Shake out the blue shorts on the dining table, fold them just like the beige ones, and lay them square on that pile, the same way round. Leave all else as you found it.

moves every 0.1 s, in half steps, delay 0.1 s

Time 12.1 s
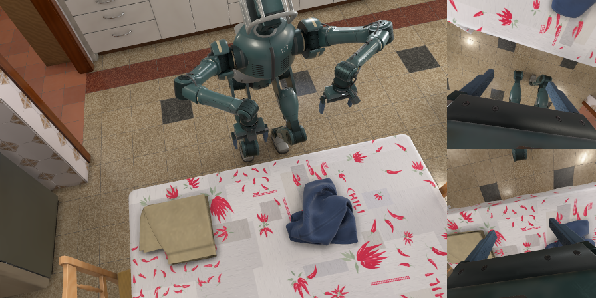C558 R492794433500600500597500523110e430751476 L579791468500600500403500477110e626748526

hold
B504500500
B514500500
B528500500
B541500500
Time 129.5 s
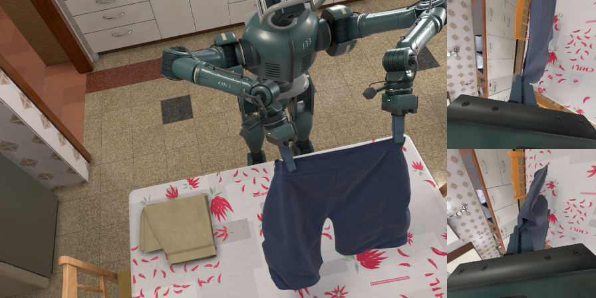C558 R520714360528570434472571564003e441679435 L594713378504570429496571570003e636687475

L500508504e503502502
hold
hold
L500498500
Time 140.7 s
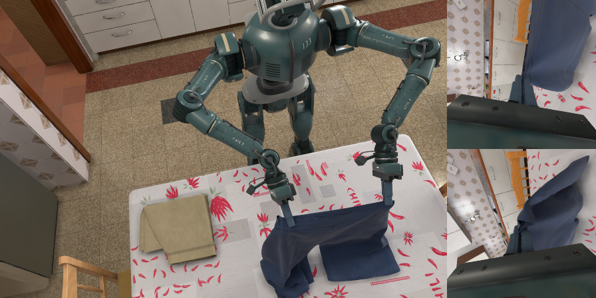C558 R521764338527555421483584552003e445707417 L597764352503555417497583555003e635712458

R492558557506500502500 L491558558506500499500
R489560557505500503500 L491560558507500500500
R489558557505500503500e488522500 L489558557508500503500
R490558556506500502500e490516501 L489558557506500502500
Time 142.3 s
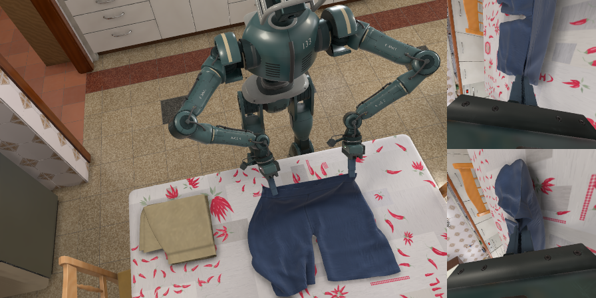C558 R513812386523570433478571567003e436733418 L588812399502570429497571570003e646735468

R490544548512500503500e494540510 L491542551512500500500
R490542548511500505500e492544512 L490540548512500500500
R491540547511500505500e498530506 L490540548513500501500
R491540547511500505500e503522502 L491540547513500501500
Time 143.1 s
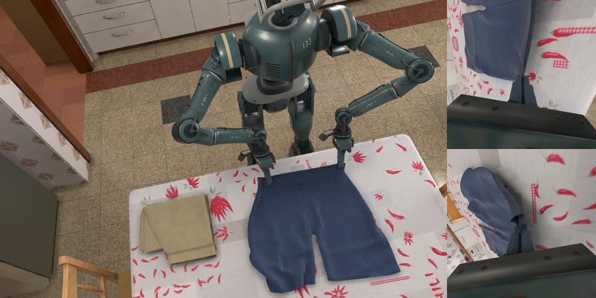C558 R509830407519581445475558577003e435746420 L584830421502582442497558582003e645744469

R491534544511500505500e492536516 L493532543510500499500
R494520527e486532517 L494518527
R496506509 L496506509
R500500500 L500500500502500501500
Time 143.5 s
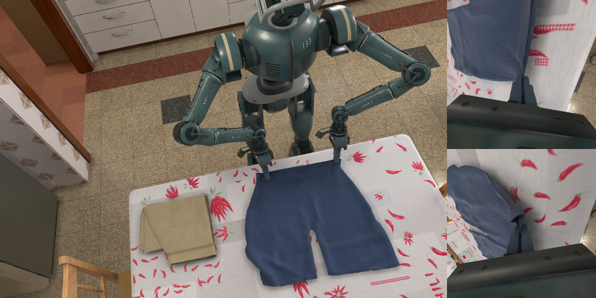C558 R507836415517585450474553581003e435752422 L582836428502585447497553585003e645750472

hold
hold
hold
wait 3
R497504512503500502500 L499506513503500499500
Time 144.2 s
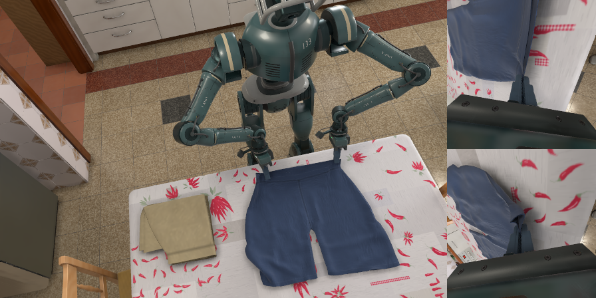C558 R507836414517585450474553581003e435753423 L583836428502585447496553585003e645750472

R494510525508500503500 L495512526507500500500
R491514540509500504500 L491516540510500499500
R487518549514500504500 L489518550513500499500
R486522558516500505500 L488520559516500501500
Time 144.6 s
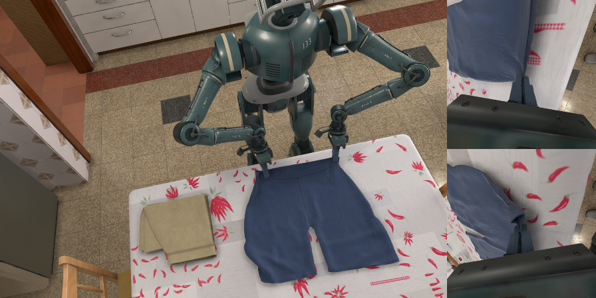C558 R506838419515587454473549583003e435754423 L582838433502587451497549587003e645751472

R485522564517500506500e505512503 L486520562516500501500
R485520560516500505500e505512503 L487520561516500501500e499526516
R487518553516500505500e502512504 L487518553516500501500e499526516
R488514545514500504500e502510504 L492512542514500500500
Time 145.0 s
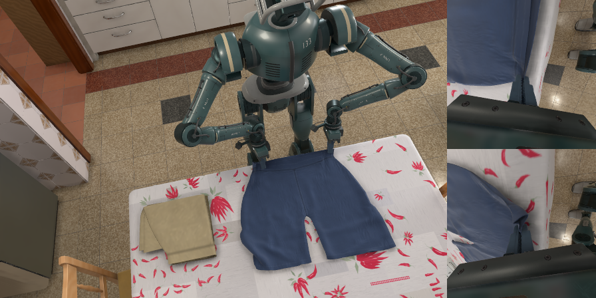C558 R503843432512593464471538588003e435757424 L579843446501592462496538592003e644756474

R492508531509500504500 L492508531510500499500
R496506517 L495506518
R498502506
hold
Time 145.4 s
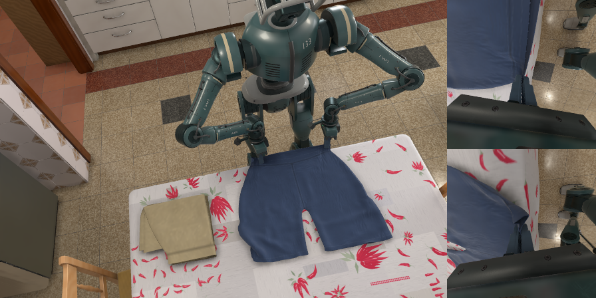C558 R501845440510595471470531590003e435759425 L577845453502595469496531595003e643758475

hold
R500500500500500500511
hold
R500500500500500500518
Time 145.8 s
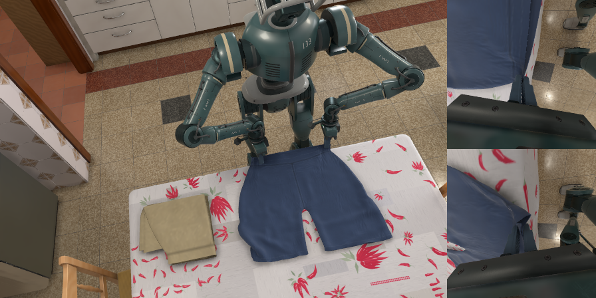C558 R501845440510595471470531590014e435759425 L577845453502595469496531595003e643758475

hold
hold
hold
R501500498500500500515
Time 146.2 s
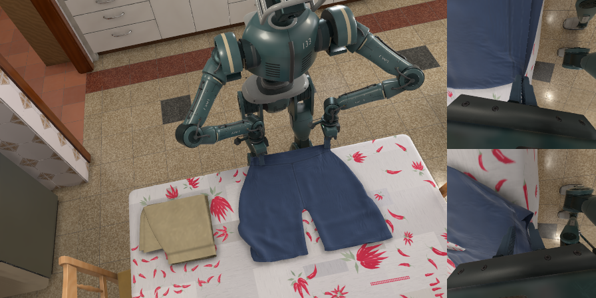C558 R501845440510595471470531590028e435759425 L577845453502595469496531595003e643758475

hold
R500500500
hold
R500500500500500500512
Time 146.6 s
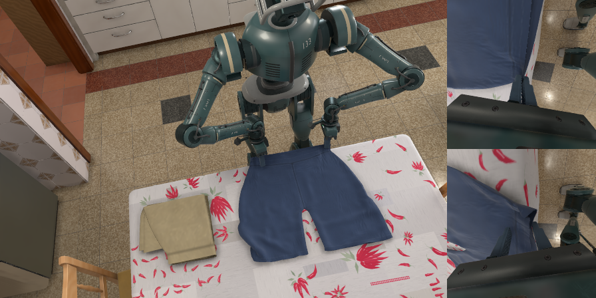C558 R501845440510595471470531590043e435759425 L577845453502595469496531595003e643758475

R500498500
hold
R498484503
R498464506
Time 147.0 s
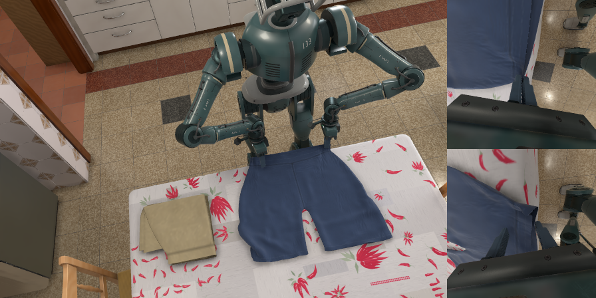C558 R501844440510595471470531590055e435759425 L577845453502595469496531595003e643758475

R499448509
R499440509
R497442501498492503500
R495452490495482508500e505462484
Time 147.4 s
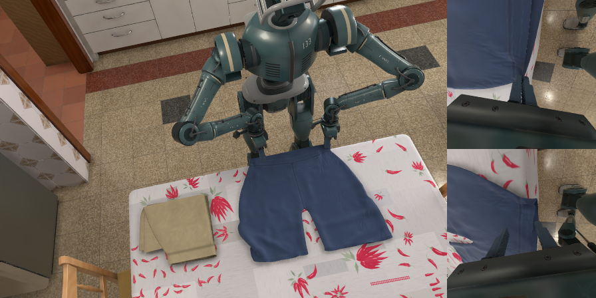C558 R501833441510595471469531590055e433755424 L577845453502595469496531595003e643758475

R491458473493474515500e503452481
R486458455491470518497e488450490
R479460437489468517500e472446503
R476462423490468515500e462444514
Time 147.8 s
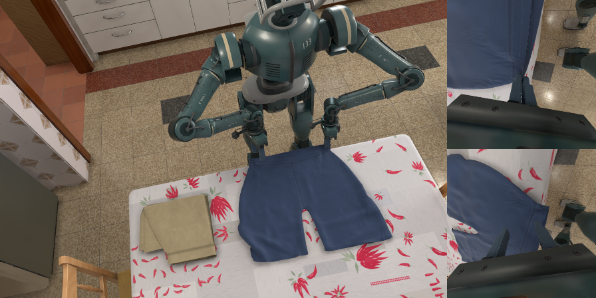C558 R498823434506594467448531580052e432745422 L577845453502595469496531595003e643758475

R473466413489468517500e459448519
R472468406489468517500e460460524
R473474402489468517500e468472524
R475480403489468517500e476476518
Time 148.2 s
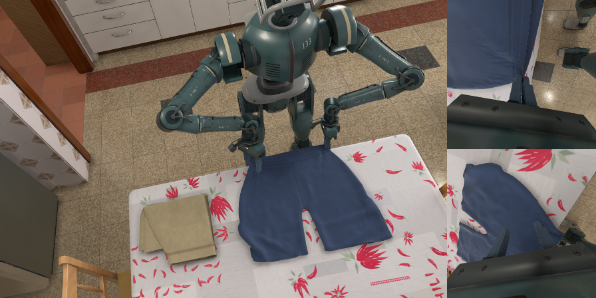C558 R492815414503592461427529562052e423734426 L577845453502595469496531595003e643758475

R479486408491470518497e488476507
R484492414490470515500e501480498
R488500416490472515500e500492496
R488504419491474513500e502506497
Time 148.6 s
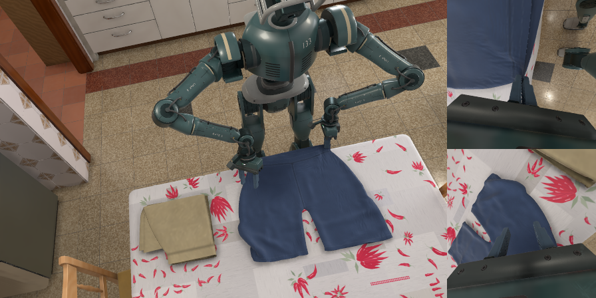C558 R488813394502589455412523541049e420729428 L577845453502595469496531595003e643758475

R490506422492474512500e507504493
R492510424491474513500e516498486
R495514423491476513500e522500481
R496516426492478512497
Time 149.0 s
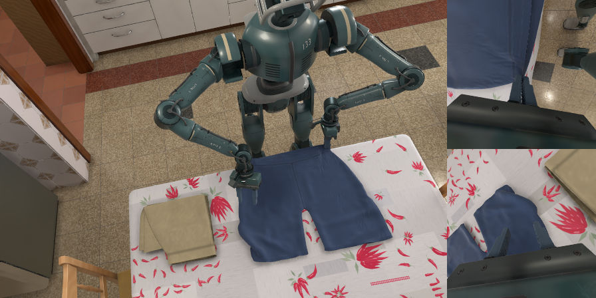C558 R486815376502586450404515522049e422729426 L577845453502595469496531595003e644758475

R496516428494480510500
R496518428494480510500
R498520430494480510500
R498522432494482510500
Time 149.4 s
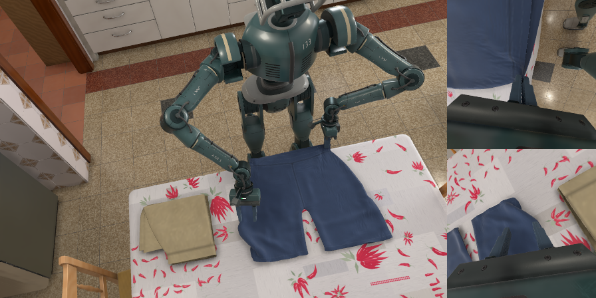C558 R485819360503584446400508506046e428730422 L577845453502595469496531595003e644759475

R498524432494482510500e532520483
R500526433495482508500e530532486
R500520452496488507500e523530491
R499508480e506518499
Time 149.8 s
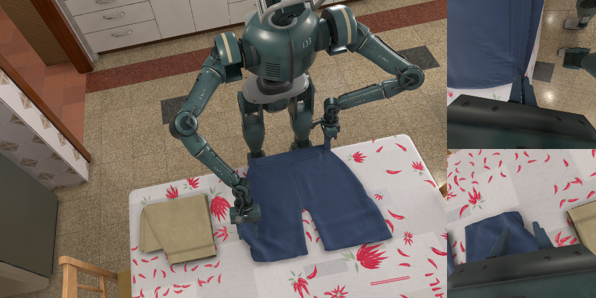C558 R485824345505582444400501492046e436734418 L577845453502595469496531595003e643758475

Re500502500
hold
hold
R501502498500500500495
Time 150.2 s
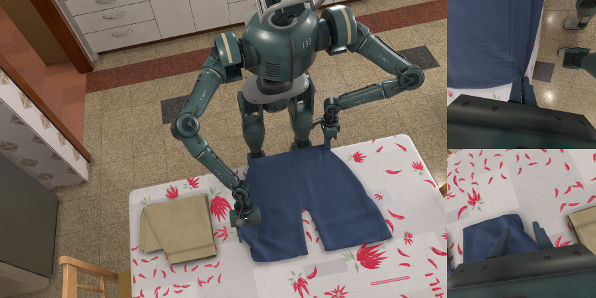C558 R485825344505582443400500491046e437736418 L577845453502595469496531595003e643758475

R507508493
R511514486500500500488
R517520480
R521524475500500500490
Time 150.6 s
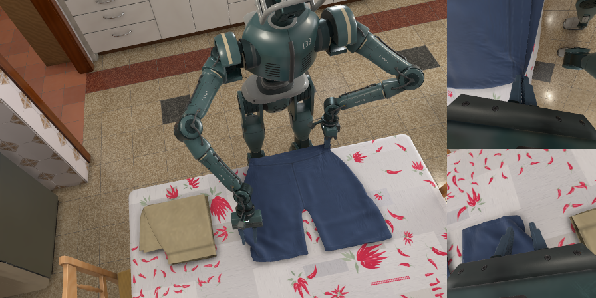C558 R487827342505582443400500491033e439737417 L577845453502595469496531595003e643758475

R522530474
R520536472500500500489
R515538476
R510536480
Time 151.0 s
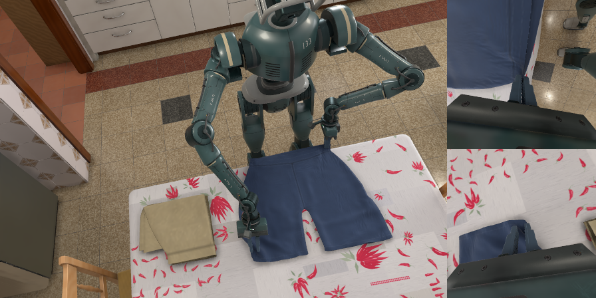C558 R492834336505582443400500491013e448743414 L577845453502595469496531595003e643758475

R504532486
R501528491
R502522494
R500516496
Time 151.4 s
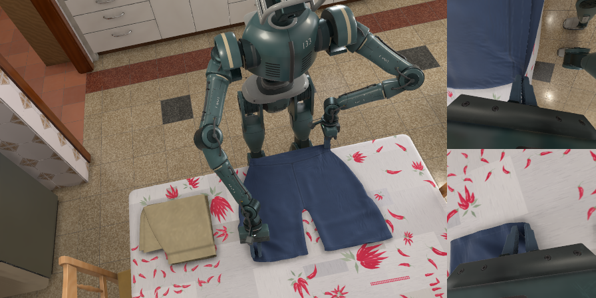C558 R493841333505582443400500491013e455749414 L577845453502595469496531595003e643758475

R501508498
hold
hold
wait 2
R500504500
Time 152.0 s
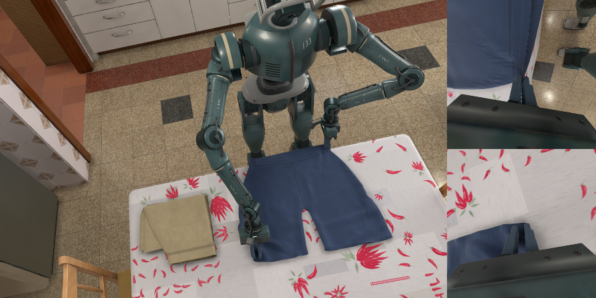C558 R493843333505582443400500491013e457751414 L577845453502595469496531595003e643758475

R500508500
R500510500
R500508500
R500510500
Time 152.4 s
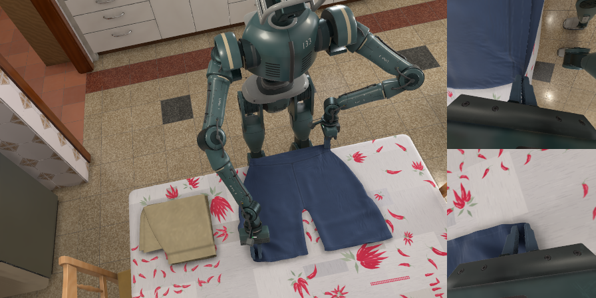C558 R493844333505582443400500491013e457752414 L577845453502595469496531595003e643758475

R500510500
R500510500
R500508500
R500508500
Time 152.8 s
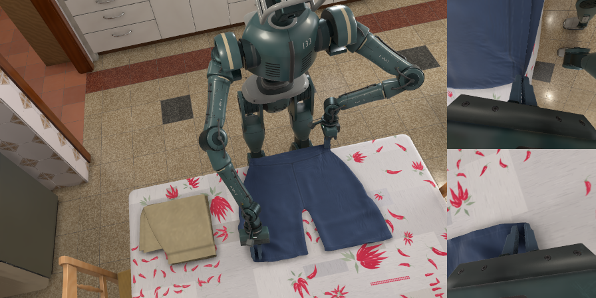C558 R493846333505582443400500491013e459754415 L577845453502595469496531595003e643758475

R500510500
R500500500 L500498500
hold
hold
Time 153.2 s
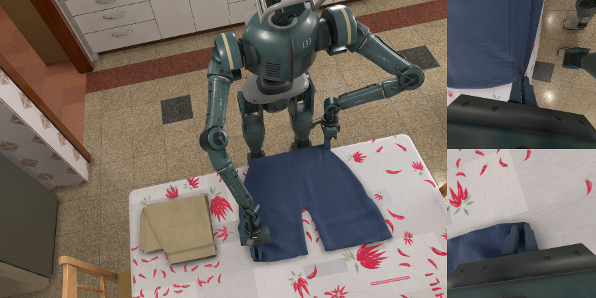C558 R493846333505582443400500491013e459755415 L577845453502595469496531595003e643758475

hold
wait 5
R494502498
R488502497
R484502495
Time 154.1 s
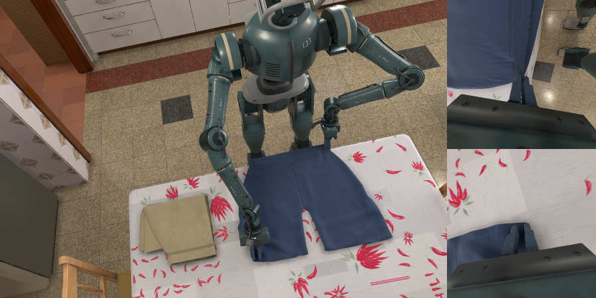C558 R492847333505582443400500491013e459755415 L577845453502595469496531595003e643758475

R484502495
R486502496
R487502494
R485502493
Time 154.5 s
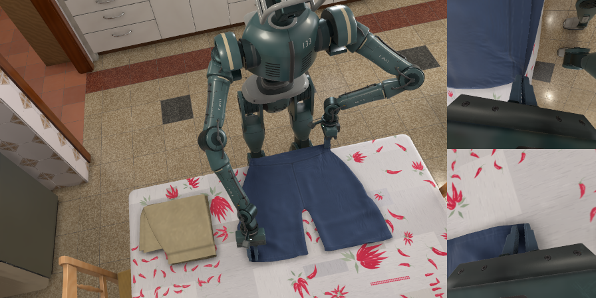C558 R489847331505582443400500491013e458755415 L577845453502595469496531595003e643758475

R484502495
R484502495
R485502493
R485502493
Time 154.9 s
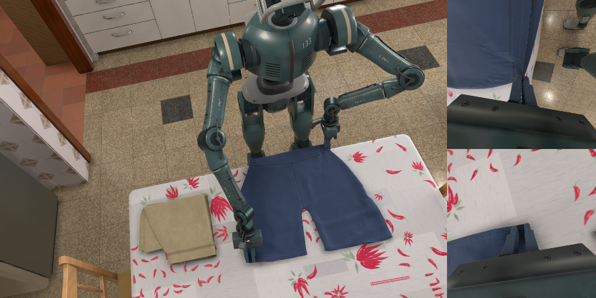C558 R486847330505582443400500491013e457756415 L577845453502595469496531595003e643758475

R484502495
R488502497
hold
R498502499
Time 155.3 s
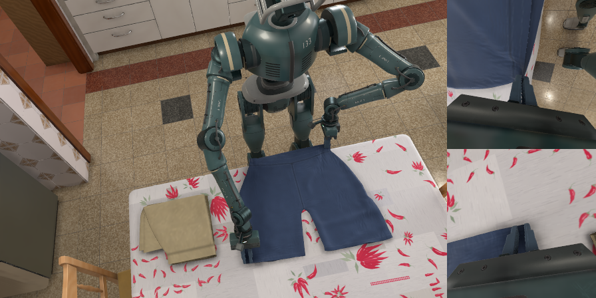C558 R484847329505582443400500491013e456756416 L577845453502595469496531595003e643758475

hold
R498502499500500500503
R499494502500500500503
R497486505
R498478506
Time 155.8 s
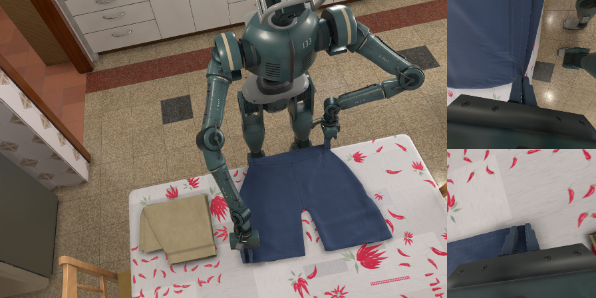C558 R483846330505582443400500491016e456756416 L577845453502595469496531595003e643758475

R500472507500500500503
R499468509
R498466511500500500505
R501460513498500499500
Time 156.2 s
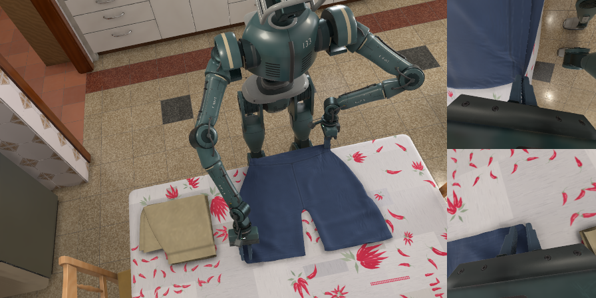C558 R483840331505582443400500491023e450750415 L577845453502595469496531595003e643758475

R506454516496502500505
R516446522496502500500
R526442526496502500505
R540440530494504498500e483464501
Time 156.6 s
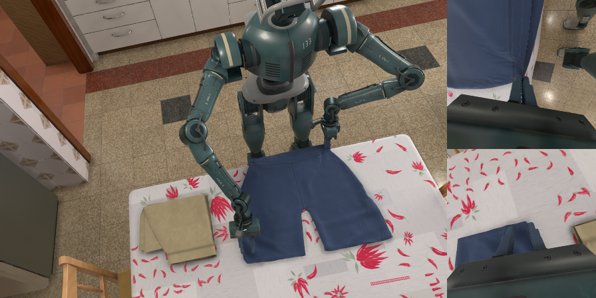C558 R485829336505580441400500492033e443743416 L577845453502595469496531595003e643758475

R552438534494504498504
R562438537494504501500
R568440539494502501504
R569444540496502500500
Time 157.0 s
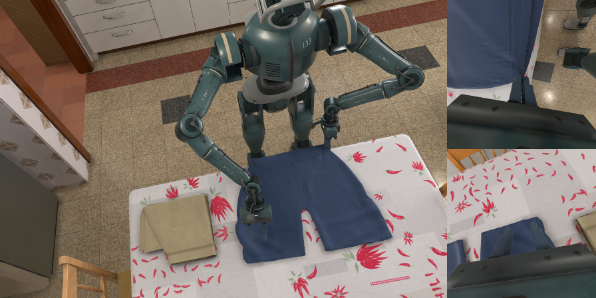C558 R497815343503577437400500495042e440736416 L577845453502595469496531595003e643758475

R566446538496502500503
R563452536497502501500
R560456532497502501500
R557460530497502501500
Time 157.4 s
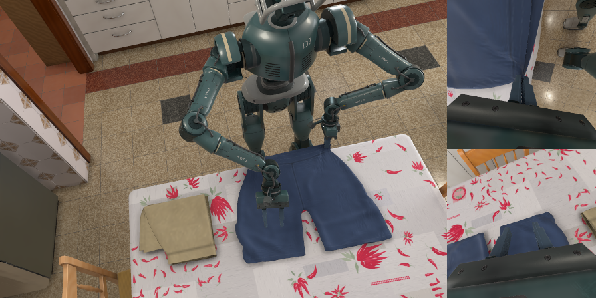C558 R511803352502575434400500497045e445731414 L577845453502595469496531595003e643758475

R553464529498502499500e534480488
R533476519
R513492506500500500503
hold
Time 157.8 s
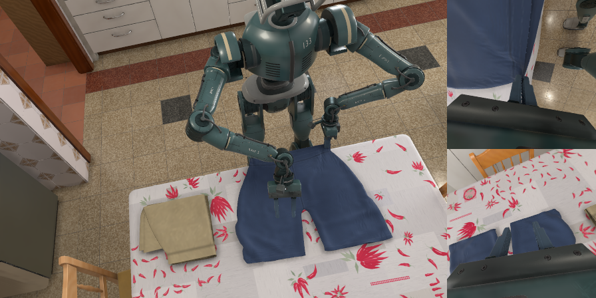C558 R520797357501574433400500498046e451728412 L577845453502595469496531595003e643758475

hold
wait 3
L498500499 B500500501
L497500498500502500500 B500500503
L495500497 B500501505
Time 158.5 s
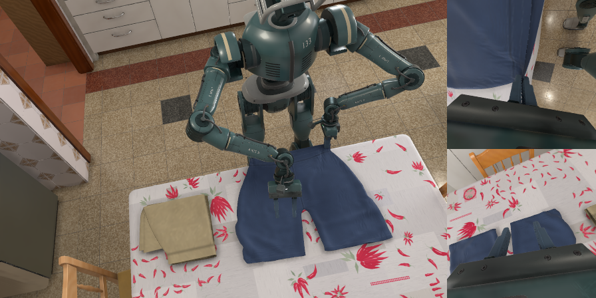C558 R520797357501574433400500498048e451728412 L577845453502595469496531595003e643758475

L492500495500502500500 B500501507
L490500494500504500500 B500501509
L488500492500506500500 B500502510
L488500490 B500502511
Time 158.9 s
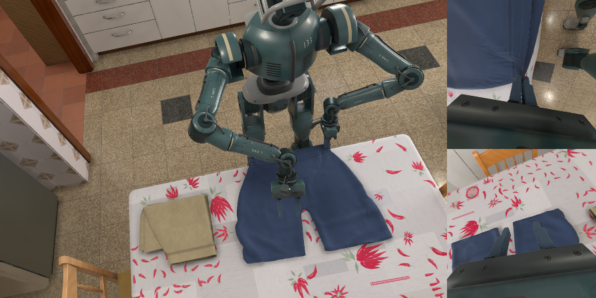C558 R524797357503574433400500496048e454728410 L577845453502595469496531595003e643758476

L486502489500504500500 B500502513
L483500489500506500500 B500502515
L482500488500508500500 B500503516
L481500485500508500500 B500503518
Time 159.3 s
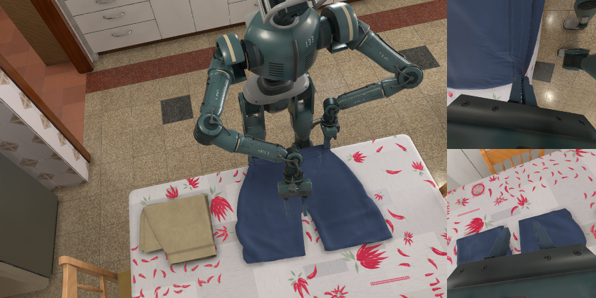C558 R531797357506574433400500492048e459728408 L577845453502595469496531595003e643759478

L481500485500508500500 B501503519
L478500486500508500500 B501503520
L476500485500508500500 B500503520
L476500485500510500500 B500503521
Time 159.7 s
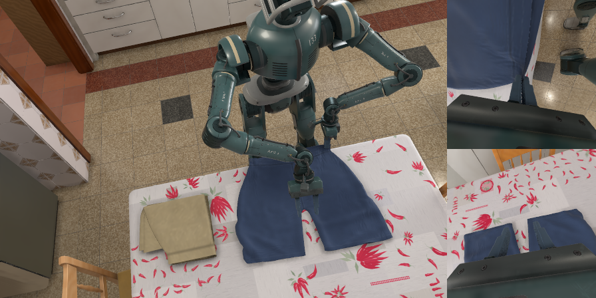C558 R541797358509574434401500486048e466728404 L577845453502595469496531595003e644760481

L475500484500510500500 B500503522
L473500483500508500500 B500503523
L474500481500508500500 B500504523
L473500483500510500500 B500504524
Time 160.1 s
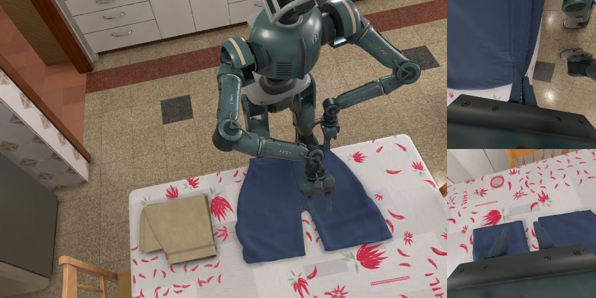C558 R553797360514574435402500479048e475728401 L577845453502595469496531595003e643761484

L473500483500510500500e481498471 B500504524
L474500481500510500500 B500503524
L474500481500510500500 B500503524
L475500484500510500500 B500504523
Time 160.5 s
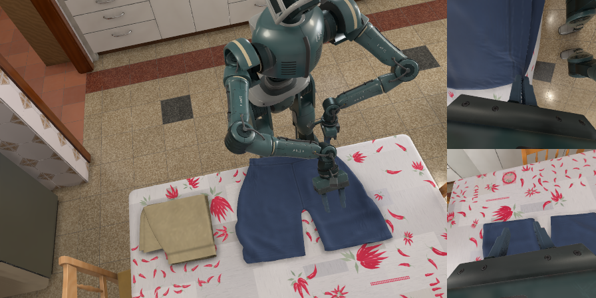C558 R566797363519574436404500472048e485728398 L577845453502595469497531595003e642761487

L475500484500510500500 B501504523
L475500484500510500500 B501503523
L476502482500508500500 B500503522
L475500484500508500500 B500503521
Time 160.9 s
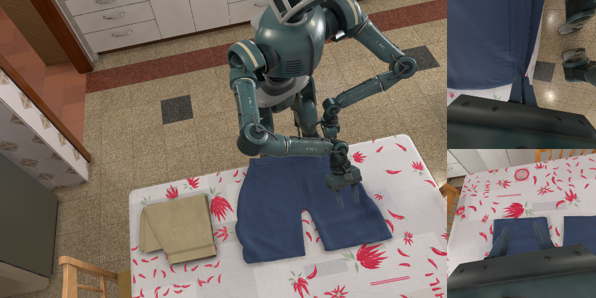C558 R578797366523574437406500465048e495728396 L577845453502595469497531595003e642761491

L477500488500508500500 B500503520
L478500486500508500500 B500503519
L481500485500508500500 B500503518
L483500486499506502500 B500503517
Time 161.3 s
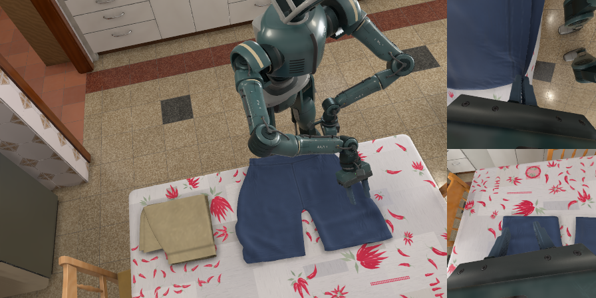C558 R589797370527574439409500459048e504728394 L577845453502595469497531595003e640762495

L482500488499506502500 B500502516
L483500489500506500500 B500502514
L487500491501506498500 B500502513
L488500492 B500502511
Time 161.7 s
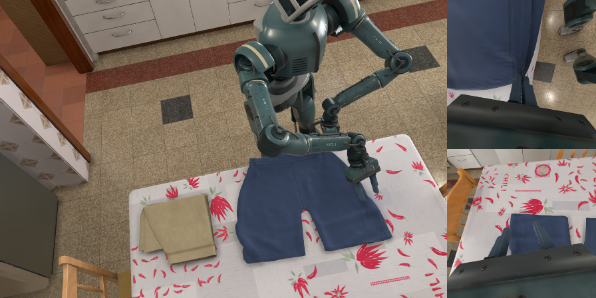C558 R597797374530574440411500455048e511728394 L577845453501595469496531595003e640762498

L490500494500504500500 B500501510
L492500495 B500501508
L493500496500502500500 B500501506
L495500497 B500501504
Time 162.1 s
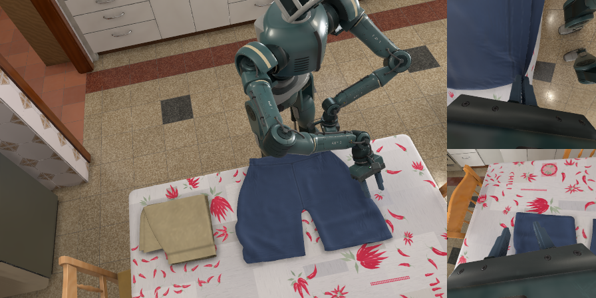C558 R601797376532574441412500452048e515728394 L577845453502595469496531595003e639762499

hold
hold
hold
L500498500
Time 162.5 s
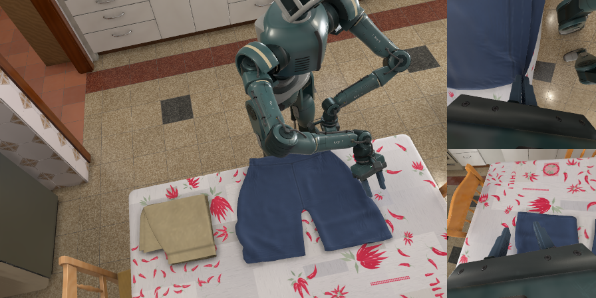C558 R603797377532574441413500451048e516728394 L577845453502595469496531595003e639763500

R500504500
R500512500e500512500 L500498500e504504498
R500520500e500522500 Le507510497
R500526500e500526500 Le508512498
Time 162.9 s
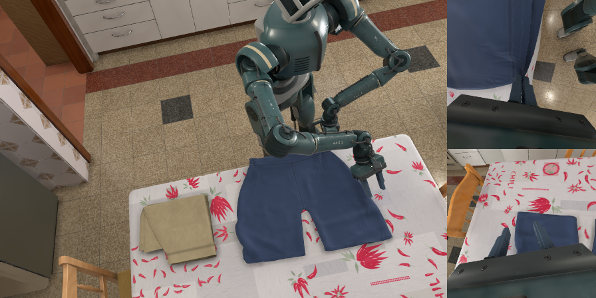C558 R602798377532574441413500451048e516729394 L576844453502595469496531595003e639763500

R500530500e500530500 Le508512498
R500534500e500536500 L500498500e508516498
R500536500e500538500 Le509516497
R500538500e500538500 Le508516495
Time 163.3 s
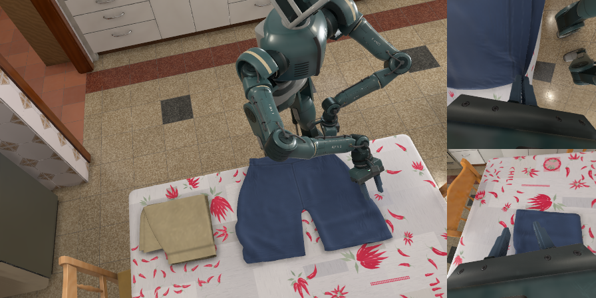C558 R603805377532574441413500451048e516736394 L577844453502595469496531595003e641766499

R500538500e500538500 Le508518495
R500536500e500538500 L500500500e507518497
R500534500e500534500 Le507516497
R500530500e500530500 Le505512496
